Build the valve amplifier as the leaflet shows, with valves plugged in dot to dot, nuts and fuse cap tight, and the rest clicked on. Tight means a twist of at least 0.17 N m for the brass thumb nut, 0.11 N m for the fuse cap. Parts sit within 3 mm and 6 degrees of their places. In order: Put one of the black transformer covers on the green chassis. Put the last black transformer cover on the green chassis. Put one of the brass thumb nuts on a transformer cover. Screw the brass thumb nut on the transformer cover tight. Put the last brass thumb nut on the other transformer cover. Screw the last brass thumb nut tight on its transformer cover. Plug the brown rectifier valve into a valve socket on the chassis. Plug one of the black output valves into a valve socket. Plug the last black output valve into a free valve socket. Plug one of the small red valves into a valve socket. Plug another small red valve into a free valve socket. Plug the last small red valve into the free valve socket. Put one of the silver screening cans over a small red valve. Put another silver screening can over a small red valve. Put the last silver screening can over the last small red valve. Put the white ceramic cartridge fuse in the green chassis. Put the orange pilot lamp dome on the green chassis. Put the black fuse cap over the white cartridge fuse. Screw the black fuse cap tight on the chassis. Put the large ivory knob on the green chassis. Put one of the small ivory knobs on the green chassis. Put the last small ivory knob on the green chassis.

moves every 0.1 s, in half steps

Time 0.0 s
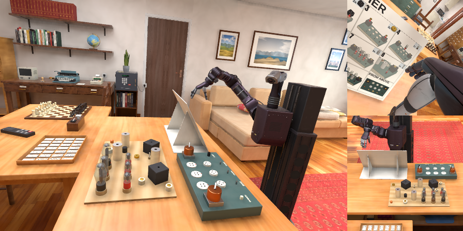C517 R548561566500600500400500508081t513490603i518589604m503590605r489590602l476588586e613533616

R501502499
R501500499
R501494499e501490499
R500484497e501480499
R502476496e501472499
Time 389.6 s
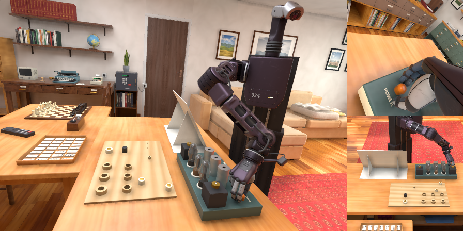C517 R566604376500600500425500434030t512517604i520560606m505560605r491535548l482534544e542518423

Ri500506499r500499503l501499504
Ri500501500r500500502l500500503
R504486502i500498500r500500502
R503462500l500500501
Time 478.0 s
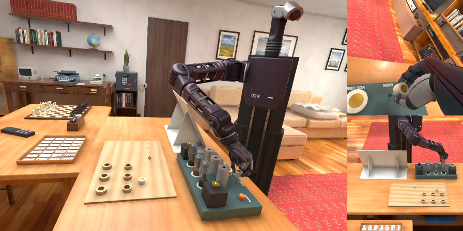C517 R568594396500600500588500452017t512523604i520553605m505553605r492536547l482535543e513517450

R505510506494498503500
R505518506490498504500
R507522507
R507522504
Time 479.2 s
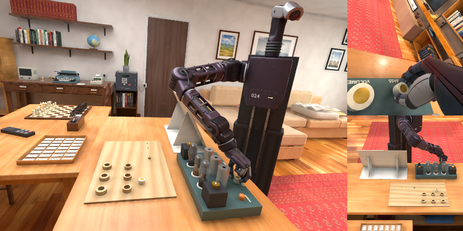C517 R568600396499600496588499453018t514523604i520554606m505553605r492536547l482535543e513521450

R507508504t500515495i499491497
R507514504
R507520504
R508518503e500514506
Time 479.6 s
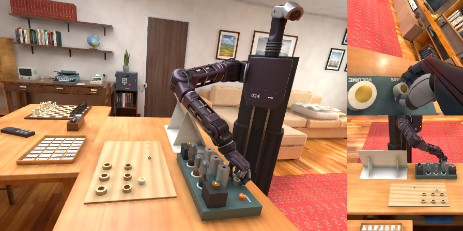C517 R568603396499600496588499453017t513523604i520553605m505553605r492536547l482535543e514523450

R507512504
hold
hold
R507500504
R508494506
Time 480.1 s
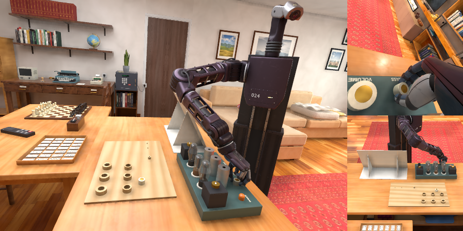C517 R568603396499600496588499453017t513523604i520553605m505553605r492536547l482535543e514522449

hold
R507496504
hold
hold
R508498506t501512497i499494498m500495498
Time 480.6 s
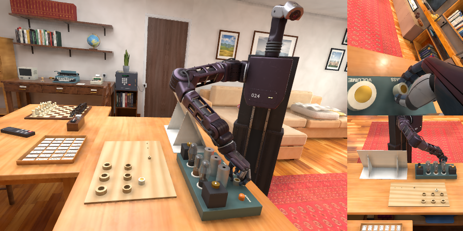C517 R568603396499600496588499453018t513523604i520553605m505553605r492536547l482535543e514522450

R508500506t500504499i500498499m500498499
Rt500499500i500501500m500501500
Rt500497500i500503500m500503500
Rt500495500i500505500m500505500
R507500504t500491500i500510500m500511500r500498502l500499503
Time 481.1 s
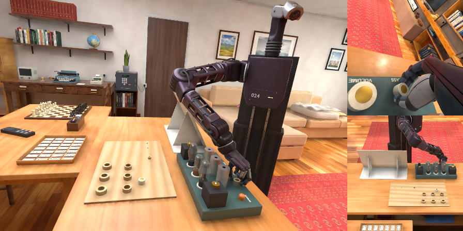C517 R568602396499600496588499453024t513520604i520557605m505557605r492536547l482535543e514522450

Rt500494500i500508500m500508500r500499503
Rt500497500r500498505l500499505
Rr500500504l500499502
R507486504r500500502l500500501
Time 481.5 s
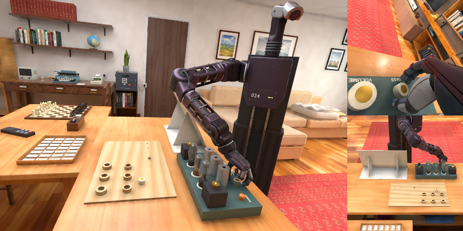C517 R568602396499600496588499453038t512514604i520564605m505565605r492534552l482533547e514522450

R507462504499504501500r500500502l500500501
R508436503501512501500
R510418505501526501500r500499503l501499503
R505408506501536501500e479438528
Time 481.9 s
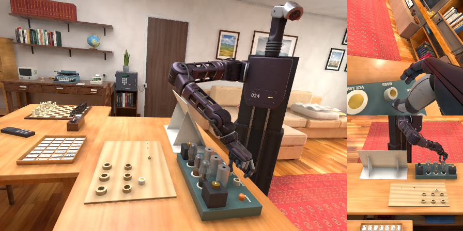C517 R568593396498600496585500448038t512514604i520564605m505565605r492534554l482533548e512514451

R500404506500540500500e479442536
R481416509501542499500
R454438516501542499500
R431466521503540500500
